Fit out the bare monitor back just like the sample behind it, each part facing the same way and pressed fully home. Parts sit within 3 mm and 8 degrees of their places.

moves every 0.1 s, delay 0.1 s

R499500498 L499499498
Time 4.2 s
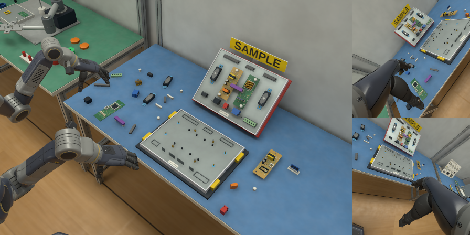C547 R455724401500600500588500548096t515488623i521606624m504606625r487607622l472604602e377725385 L418726504500600500412500452096t515512623i521394624m504394625r487393622l472396602e345730474

hold
R500499499 Li501500500r500511501l500502501
R500499499 L500499499i502500500m501500500r500542494l502524507
Lm502500500r502564467l506554496
Li502500500r503552448l507562468
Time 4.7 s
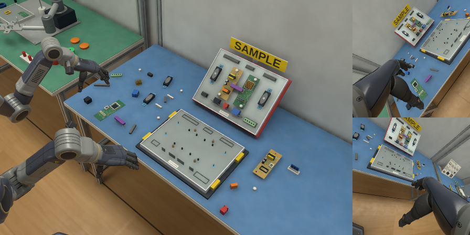C547 R455724401500600499588500548096t515488623i521606624m504606625r487607622l472604602e377724385 L418726504500600500412500452096t515512623i522395624m504394625r487421620l473410608e345730474

Lr502523454l504539454
Lr501504475l502512462
Lr500500493
Lr500500498
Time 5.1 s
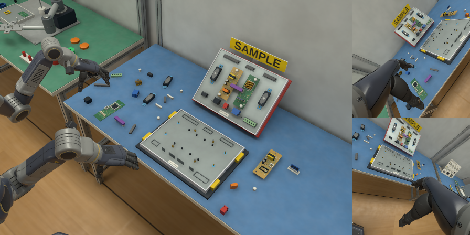C547 R455724401500600500588500548096t515488623i521606624m504606625r487607622l472604602e377724385 L418726504500600500412500452096t515512623i524395624m506394625r490460568l478461563e345730474

Lr500500498l500500498
Ri501500500r500489501l500498501
Ri502500500m501500500r500458494l502476507
Rm502500500r502436467l506446496
Rm502500500r503448447l507438468
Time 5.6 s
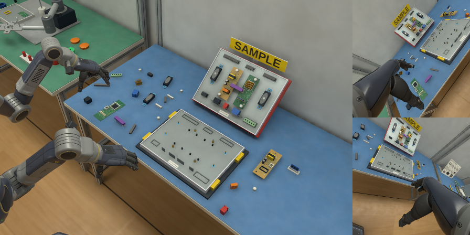C547 R455724401500600499588500548096t515488623i522605624m504606625r487591622l472598605e377724385 L418726504500600500412500452096t515512623i524395624m506394625r490460566l478461560e345730474

Ri501500500r502475456l504461454
Rl502488462
Rl500500484
Rr500501495l501500495
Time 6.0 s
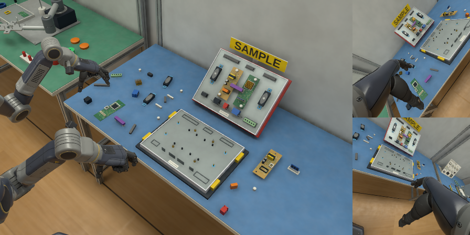C547 R455724401500600499588500548096t515488623i524605624m506606625r490539571l478538565e377724385 L418726504500600500412500452096t515512623i524395624m506394625r490460566l478461560e345730474

hold
R501498500501499499500
R504496503501499498500l500501499
R507494506502498497500e508501501
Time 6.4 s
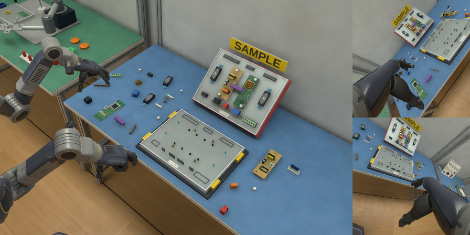C547 R455724401501600500588499548096t515488623i524605624m506606625r490540567l479538560e377724385 L418726504500600500412500452096t515512623i524395624m506394625r490460566l478461560e345730474

R510492509502497496500e512503501
R513490511503497495500e514502501
R514488513504496494500e516502500
R516486515504494493500e518502500
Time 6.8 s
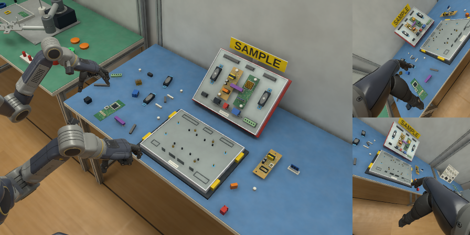C547 R460721406506600503585493551096t515488623i524605624m506606625r490540566l479539560e382725386 L418726504500600500412500452096t515512623i524395624m506394625r490460566l478461560e345730474

R518485516503494493500e521502500
R519484518503494492500e524503499
R520483519504493491500e525504497
R520483519503492491500e527504495
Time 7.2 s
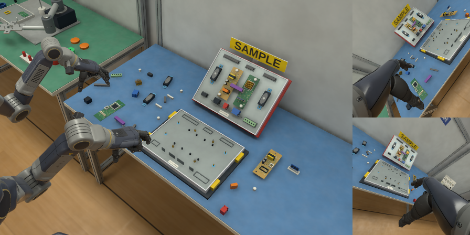C547 R468714414517598509579481558096t515488623i524605624m506606625r490540566l479539560e391726386 L418726504500600500412500452096t515512623i524395624m506394625r490460566l478461560e345730474

R520484519502491491500e529504493
R520487519502491491500e529504490
R520490518502491492500e530504487
R519495517500491493500e530504484
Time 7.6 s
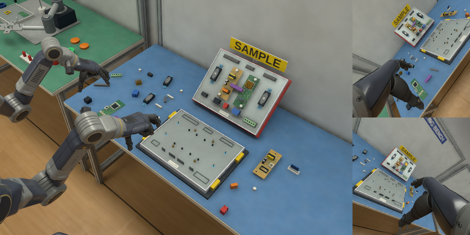C547 R478707424528595515567470567096t515488623i524605624m506606625r490540566l479539560e404727384 L418726504500600500412500452096t515512623i524395624m506394625r490460566l478461560e345730474

R518500515499490494500e530504482
R518505512499490495500e529504479
R517511509498491497500e528504476
R517518506497492499500e527503473
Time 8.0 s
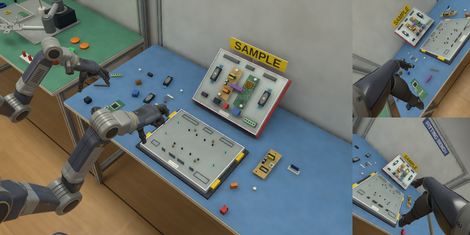C547 R486707432534592518554466577096t515488623i524605624m506606625r490540566l479539560e417729376 L418726504500600500412500452096t515512623i524395624m506394625r490460566l478461560e345730474

R516525502497493501500e524503471
R516529497497494503500e522503470
R521528491498496504500e523500470
R528522485499499504500e524495471
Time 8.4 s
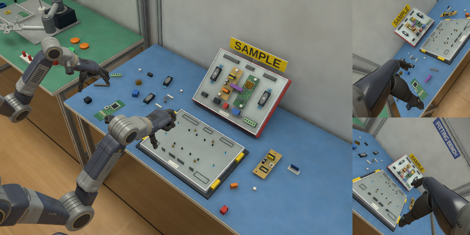C547 R494718434531594516545471584096t515488623i524605624m506606625r490540566l479539560e428730364 L418726504500600500412500452096t515512623i524395624m506394625r490460566l478461560e345730474

R532519479499502504500e524492471
R534520472499504505500e523491469
R534522466499505506500e520491467
R532524461499507506500e517491466
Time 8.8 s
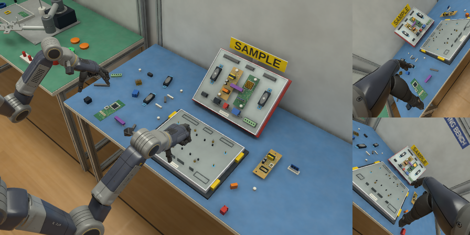C547 R507728426524596512549477584096t515488623i524605624m506606625r490540566l479539560e439727351 L418726504500600500412500452096t515512623i524395624m506394625r490460566l478461560e345730474

R532524456499508506500e514491466
R532522450499509506500e512489466
R530520446498511506500e510488466
R527520444498511505500e507488467
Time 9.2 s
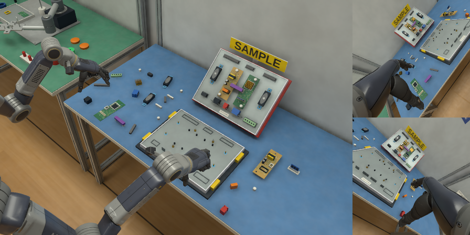C547 R522739407516598508560484578096t515488623i524605624m506606625r490540566l479539560e446723335 L418725504500600500412500452096t515512623i524395624m506394625r490460566l478461560e345730474

R523520443499511505500e504489468
R519518443499512505500e502490470
R515517445499511505500e501490473
R512515448499510504500e499491476
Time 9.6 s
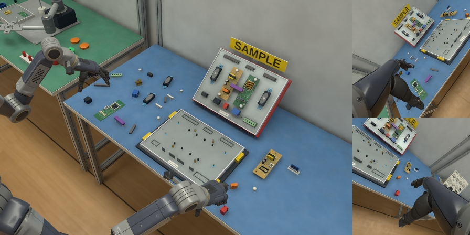C547 R533748381508600503574492566096t515488623i524605624m506606625r490540566l479539560e448719321 L418726504500600500412500452096t515512623i524395624m506394625r490460566l478461560e345730474

R509513451499510504500e498491478
R505512457499509503500e498492481
R503510463499508502500e497494485
R502507470499506502500e498495489
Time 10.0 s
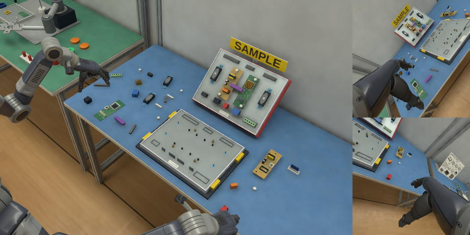C547 R538755360503600501584497554096t515488623i524605624m506606625r490540566l479539560e447715310 L418725504500600500412500452096t515512623i524395624m506394625r490460566l478461560e345730474

R501505477499504502500e499496492
R500503485500503501500e500497495
R499501493
hold
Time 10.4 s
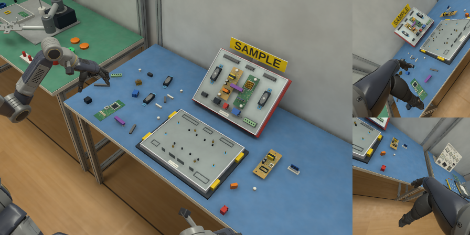C547 R539758349500600500588500548096t515488623i524605624m506606625r490540566l479539560e445714306 L418725504500600500412500452096t515512623i524395624m506394625r490460566l478461560e345730474

hold
R499499500
hold
L496500500500499500500t500493501i500510501m500508500
L491501502500498500500t500488501i500515501m500512500
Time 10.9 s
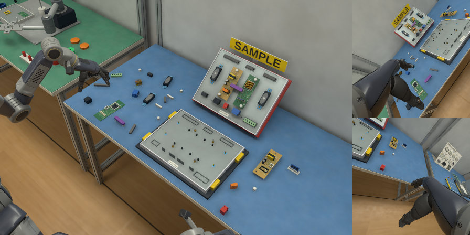C547 R539758349500600500588500548096t515488623i524605624m506606625r490540566l479539560e445714306 L418725504500600500412500452096t515512623i524395624m506394625r490460566l478461560e345730474

L482504506500496500500t500488501i500514500m500512500
L471511510500492500500t500487500i500511500m500512500
L465521512500491500500t500488500i500511500m500512500
L465532512500491500500t500488500i500506500m500512500
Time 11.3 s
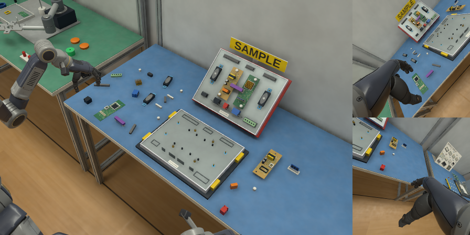C547 R539758349500600500588500548096t515488623i524605624m506606625r490540566l479539560e445714306 L409729507500600500417500444070t515497624i524413625m506410625r490460566l478461560e341733469

L471539510501492500500t500495500i500505500m500505500
L479543507501494500500t500496500m500504500
L486541504500497500500t500490499i499507499m500505499r500499499l501500499
L492534502500498500500t500499500i500501500m500502500r500499500l501500500
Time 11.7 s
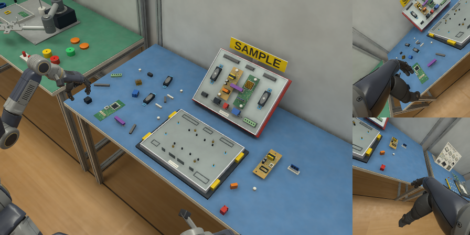C547 R539758349500600500588500548096t515488623i524605624m506606625r490540566l479539560e445714306 L397747511500600500423500436054t515488624i524419625m506418625r490460566l478461560e337741450

L496525501t500501500
L497516501r500500501
L498509501
hold
